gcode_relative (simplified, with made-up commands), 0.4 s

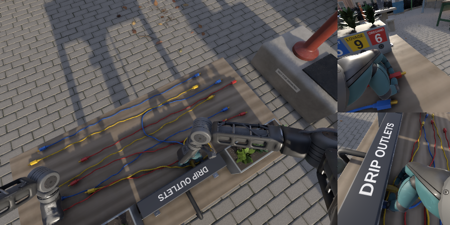R 278 -133 36, -27 -37 -89, -14 93 -35, 15, tips 18 25 107, 17 68 108, 6 43 75, -10 40 66. L 189 479 7, -11 38 -92, 97 23 -2, 2, tips 18 -33 106, 19 -58 107, 7 -43 65, -10 -41 58. Base. Camera 217 -12 793, 39 -8 -92, -19 -98 0

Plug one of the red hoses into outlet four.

T1 G91 G1 X38.0 Y-16.5 Z43.2 A2.4 B1.0 C13.0 S14.8
T1 M100 (middle) 0.0 -0.2 -1.1
T2 G91 G1 X19.3 Y-76.4 Z59.2 A-0.9 B2.0 C12.8 S0.0
T2 M100 (thumb) -0.3 2.0 1.2
T2 M100 (index) 0.0 -1.9 2.0
T2 M100 (middle) 0.0 -1.0 -1.0
T2 M100 (ring) 0.0 -1.2 -1.0
